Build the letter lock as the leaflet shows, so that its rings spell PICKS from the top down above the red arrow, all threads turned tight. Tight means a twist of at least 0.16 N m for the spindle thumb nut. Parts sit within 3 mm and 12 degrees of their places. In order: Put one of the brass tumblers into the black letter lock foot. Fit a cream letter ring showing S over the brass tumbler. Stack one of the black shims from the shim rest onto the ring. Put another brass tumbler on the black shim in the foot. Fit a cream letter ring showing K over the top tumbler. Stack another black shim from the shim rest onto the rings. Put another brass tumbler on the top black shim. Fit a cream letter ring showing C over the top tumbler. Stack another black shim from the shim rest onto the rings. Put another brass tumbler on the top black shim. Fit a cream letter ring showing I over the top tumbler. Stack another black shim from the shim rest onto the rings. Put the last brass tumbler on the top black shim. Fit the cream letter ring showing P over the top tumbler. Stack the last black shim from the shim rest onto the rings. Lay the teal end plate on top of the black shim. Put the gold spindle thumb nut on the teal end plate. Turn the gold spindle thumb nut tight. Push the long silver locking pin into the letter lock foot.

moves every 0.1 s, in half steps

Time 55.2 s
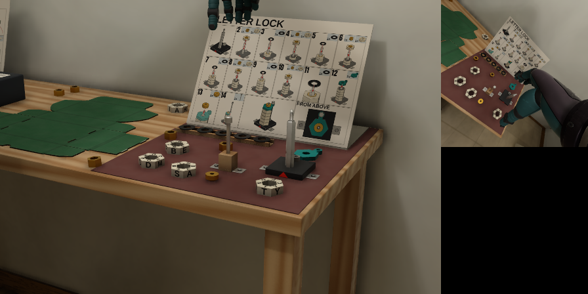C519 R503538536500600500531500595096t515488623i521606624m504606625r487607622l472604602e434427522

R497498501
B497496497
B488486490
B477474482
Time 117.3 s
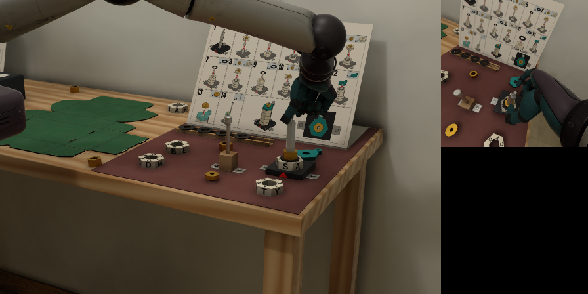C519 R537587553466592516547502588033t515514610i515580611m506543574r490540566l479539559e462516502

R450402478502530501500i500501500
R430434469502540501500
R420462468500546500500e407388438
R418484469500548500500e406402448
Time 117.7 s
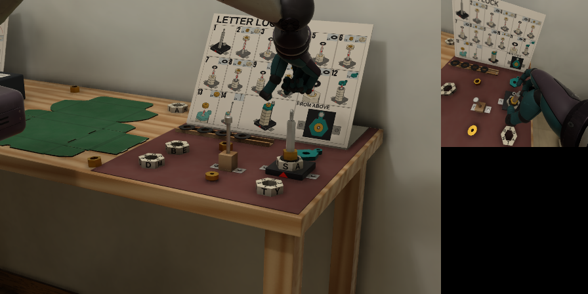C519 R527577549470592524565502576034t515513610i515581611m506543574r490540566l479539559e451498494

R418498473500550500500
R417506477500550500500
R417512482500550500500
R418516486500550500500
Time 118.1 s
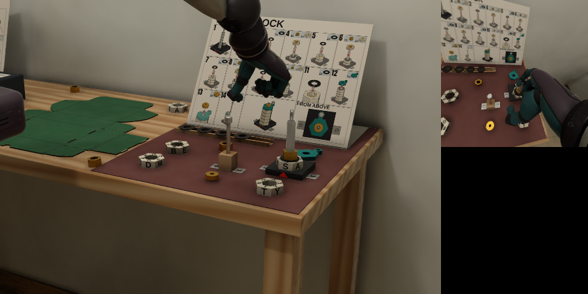C519 R515578546478592531583501556034t515513610i515581611m506543574r490540566l479539559e437484489

R419520490500550500500
R419524495500550500500
R420526497500548500500
R421528502500548500500
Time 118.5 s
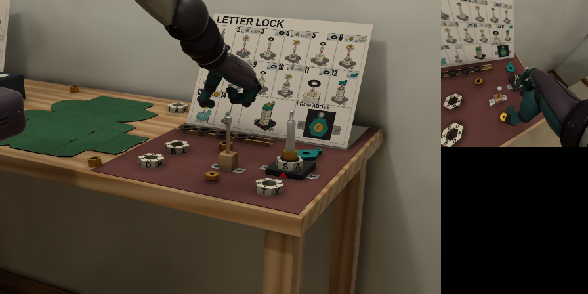C519 R503581546487592536595501532034t515513610i515581611m506543574r490540566l479539559e426477488

R421528506498550499500
R422530511498550499500
R423532513498550499500
R424536518498550499500e496492511
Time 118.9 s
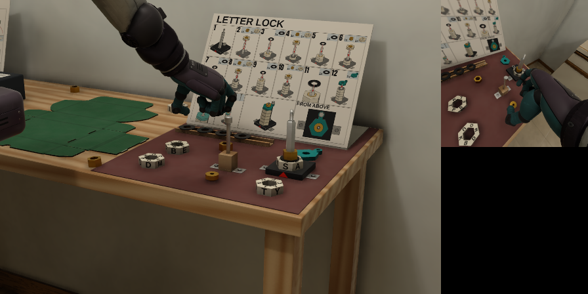C519 R492586548497592538600501505034t515513610i515581611m506543574r490540566l479539559e420473488

R424536522500550500500e510490531
R425538527500548500500e524488557
R427538532500548500500e537488577
R428540536498550499500e552500580
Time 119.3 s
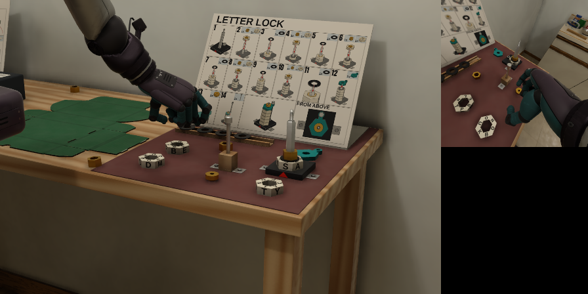C519 R481592552507592538598501478034t515513610i515581611m506543574r490540566l479539559e423472494

R429542539498550499500e568518577
R428546541498550499500
R430548543498548499500
R433550544498546499500
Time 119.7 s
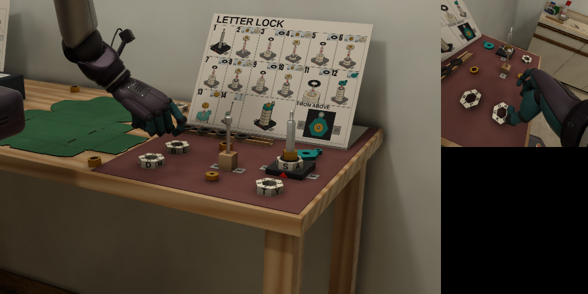C519 R470599559518592534588501453034t515513610i515581611m506543574r490540566l479539559e435476506

R440550543498542499500
R452548534498532499500
R465542526497524501500
R478528514
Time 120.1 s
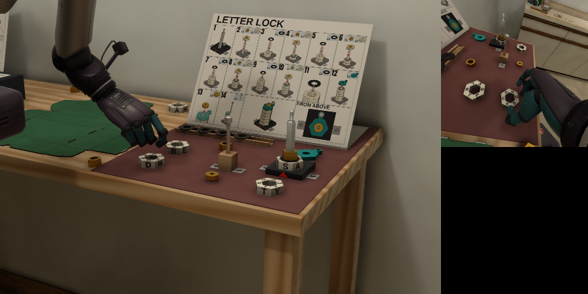C519 R463607564523593530579500438034t515513610i515581611m506543574r490540566l479539559e449487519

R489514507
hold
hold
R498500499
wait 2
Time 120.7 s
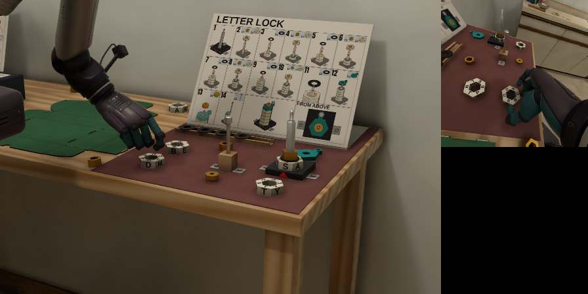C519 R463608565523593529577500437034t515513610i515581611m506543574r490540566l479539559e451489522

hold
R500500500
R501500498
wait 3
R510512497
R518526496e522532499
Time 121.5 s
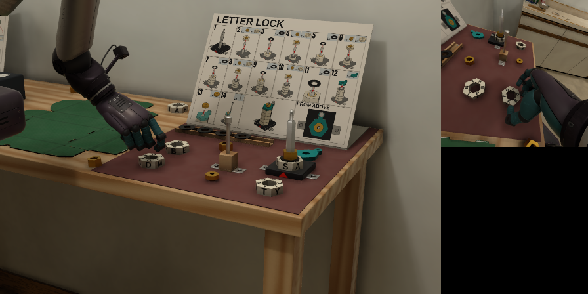C519 R463609565523593529577500437034t515513610i515581611m506543574r490540566l479539559e451490522

R520538497e529542502
R513538498e528544506
R504530499501500498500e523536508
R500520500
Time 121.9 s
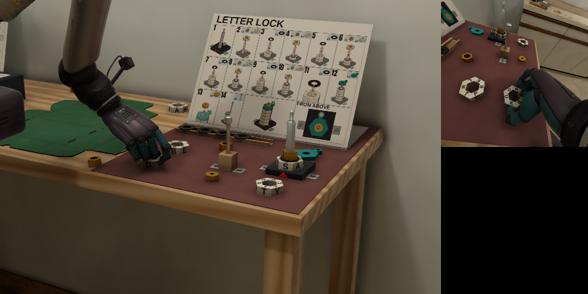C519 R466615564523593529577500437034t515513610i515581611m506543574r490540566l479539559e455496522

hold
hold
hold
Rt501505496i501495496
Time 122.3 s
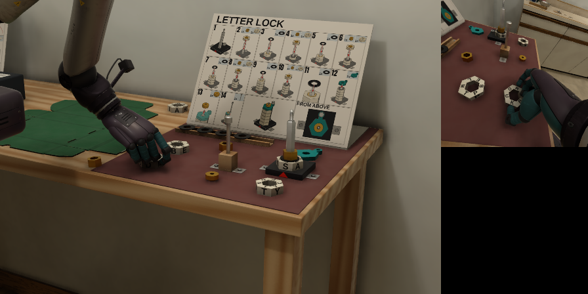C519 R466616564524593529577500437034t515513610i515580611m506543574r490540566l479539559e456497522

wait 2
Rt500503500i500498500
Rm500500499r500501499l500500499
Rt500504499i501495499m500500498r500501498l500500498
Rt500505499
Rm500500498r500500498
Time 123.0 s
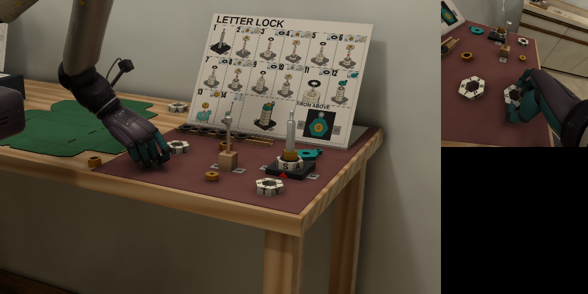C519 R466616564524593529577500437027t516518607i516576608m506543572r490541564l479539558e456497522

Rm500501498l500500499
Rt500506499i500494499m500500498r500500498l500500498
Ri501494498m500500497r500501498l500501498
R499498497t501507498i501493498m500500497r500501498l500501498
R501492498t501508498i501492498m500500497r500501497l500501498
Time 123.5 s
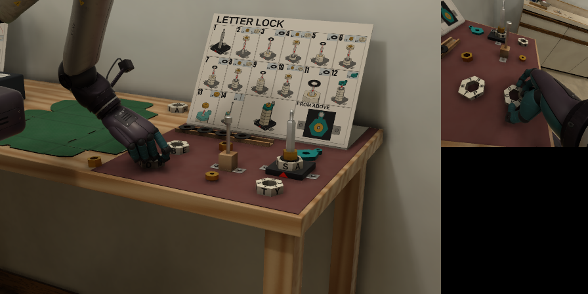C519 R466616564524593529577500437027t516518607i516576608m506544568r490541561l478540555e456497522

R503482497500498500500t501509498m500500497l500501498
R514464496500490500500i501491497r499500497l500501498
R527446495500480500500i501490497m500501498r499501498l500501498
R543430492500468500500m500501498r500501498
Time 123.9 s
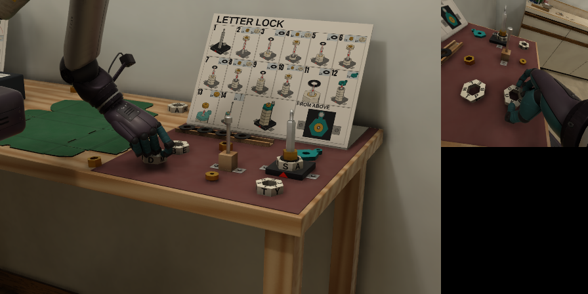C519 R468611564523593530580500440027t517518607i516576608m506544565r490542558l478542553e452492519

R557422488500458500500e410408424
R566422487500452500500e402414423
R570424487500450500500i501491497m500501499r500501499l501500499e404426430
R573430485501448498500t499509498e412440444
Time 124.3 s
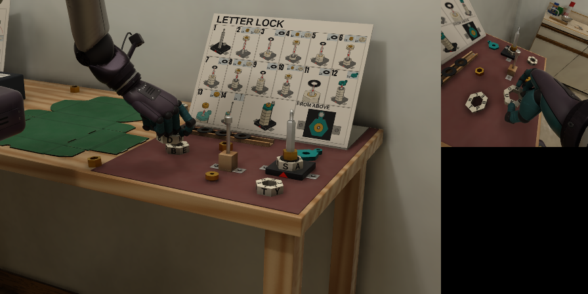C519 R477600563514593535592501460028t517518607i516576608m506545564r490543557l478542552e438478508

R573434485501448498500m500500499e423452454
R573438485501448498500e437466463
R573442485500448500500e452478468
R572444487500448500500
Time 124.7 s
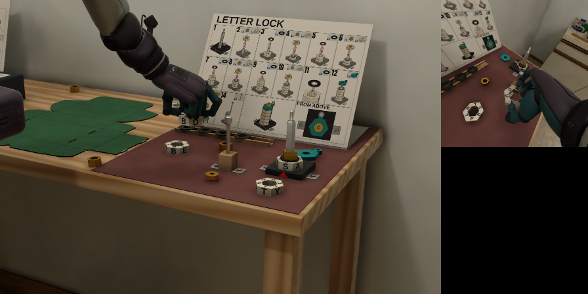C519 R489590561505593537599500487028t516518607i516576608m506545563r490543556l479542551e427472502

R572446487500448500500
R572448489500448500500
R572452487500448500500
R572456489500448500500
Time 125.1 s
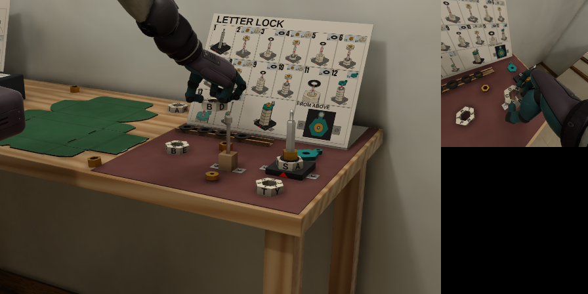C519 R500582559494593537599500516028t516518607i516576608m506545563r490543556l479542551e425471499

R572458487500448500500
R572460489500448500500
R572462489502448501500
R572466489502448501500
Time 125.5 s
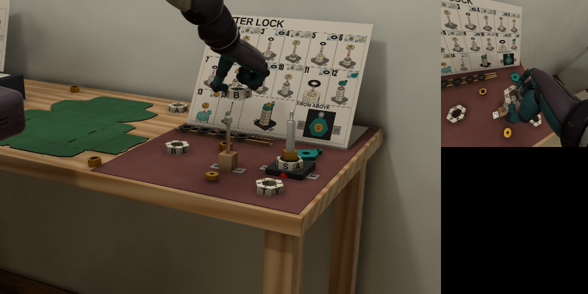C519 R511576557484593534590500543028t516518607i516576608m506545563r490543556l479542551e431476496

R572470489502448501500
R572476489501448498500
R569480490501448498500
R569488490501450498500
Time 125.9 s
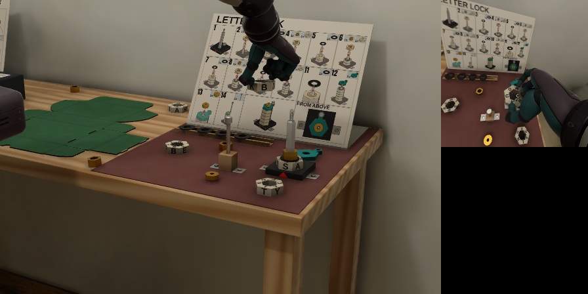C519 R522572555475593528574500567028t516518607i516576608m506545563r490543556l479542551e442486495

R569498490500450500500
R568524492500450500500
R562552492500454500500
R544590494500466500500
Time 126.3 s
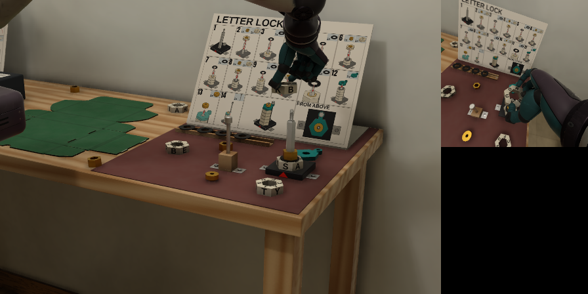C519 R533574554468593521554500584028t516518607i516576608m506545563r490543556l479542551e455503499

R525616496
R508626496
R501616498498498499500t501508498
R500588500492500504500
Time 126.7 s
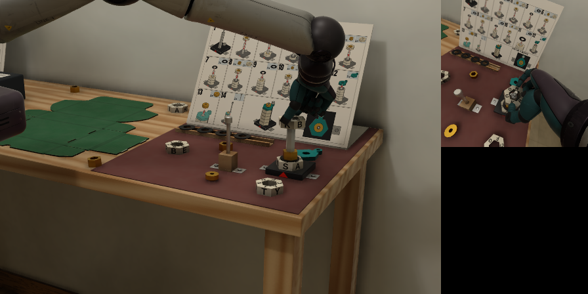C519 R537592553466592518546500589028t516518607i516576608m506545563r490543556l479542551e462517501

R501556504485500507500
R502534507478500509500
R500524506477500511500
R499514504482500509500
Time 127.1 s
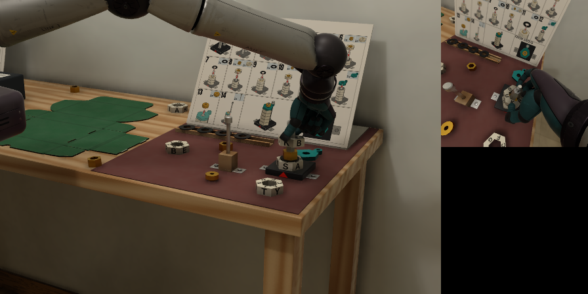C519 R537601554462592509546510588028t516518607i516576608m506545563r490543556l479542551e465522507

hold
hold
hold
hold
hold
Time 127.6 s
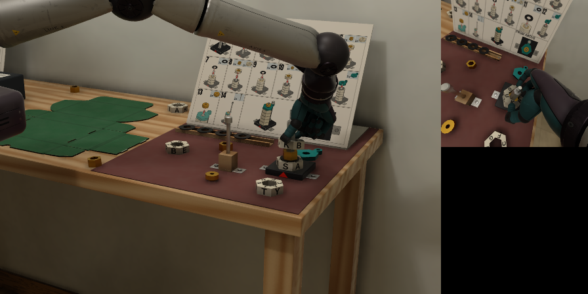C519 R537602554460591505546516588028t516518607i516576608m506545563r490543556l479542551e466523509

R498498499
R497502501499498502500
R499506502500496506500
R499510504499496508500
R499510502
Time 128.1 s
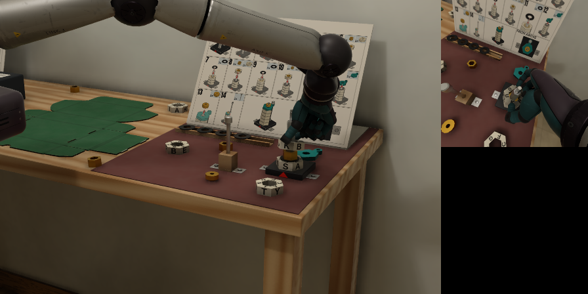C519 R537603554457590504544517588028t516518607i516576608m506545563r490543556l479542551e467526511

R496508499
hold
R496500494
R494500494
